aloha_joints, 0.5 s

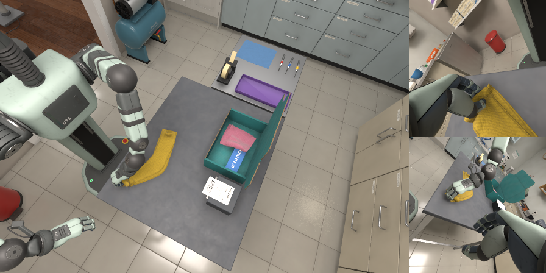R joints 155 72 32 112 52 -34 -108, 422 -300 155, 0 1 -100, 42 91 1, 40, tips 13 13 104, 17 66 105, 3 65 105, -10 66 102. L joints 120 -13 27 93 -22 -33 -89, 372 -89 13, 2 3 -100, 59 81 3, 5, tips 13 -35 101, 18 -52 104, 3 -53 104, -10 -52 102. Torso joints 713. Base. Camera 758 -142 929, -18 41 -89, 86 50 5
[2.103, -0.234, 0.467, 1.625, -0.377, -0.569, -1.556, 0.07, 0.013, -0.035, 0.101, 0.018, -0.052, 0.104, 0.003, -0.053, 0.104, -0.010, -0.052, 0.102, 2.699, 1.256, 0.567, 1.952, 0.907, -0.597, -1.877, 0.49, 0.013, 0.013, 0.104, 0.017, 0.066, 0.105, 0.003, 0.065, 0.105, -0.010, 0.066, 0.102, 0.713, 0.000, 0.000, 0.000]

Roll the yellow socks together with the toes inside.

[2.099, -0.228, 0.458, 1.620, -0.379, -0.574, -1.563, 0.00, 0.014, -0.043, 0.099, 0.017, -0.044, 0.103, 0.003, -0.049, 0.103, -0.010, -0.049, 0.103, 2.697, 1.254, 0.568, 1.950, 0.906, -0.598, -1.876, 0.50, 0.013, 0.013, 0.104, 0.017, 0.066, 0.105, 0.003, 0.065, 0.105, -0.010, 0.066, 0.102, 0.713, 0.000, 0.000, 0.000]
